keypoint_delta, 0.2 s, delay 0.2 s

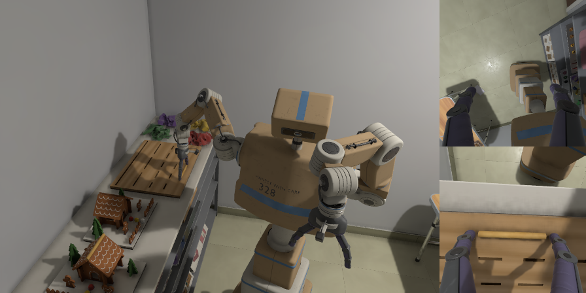R -167 1062 1511, 0 100 -1, -17 -1 -98, 126, tips 0 -75 146, 0 74 147. L 285 694 623, 0 100 0, -88 0 47, 126, tips 0 75 146, 0 -74 147. Base. Camera 1094, 2 51 86, 100 -3 0

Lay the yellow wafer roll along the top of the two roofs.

R500500500498500490502500511t500509500i500491499 L500500500 B500500500
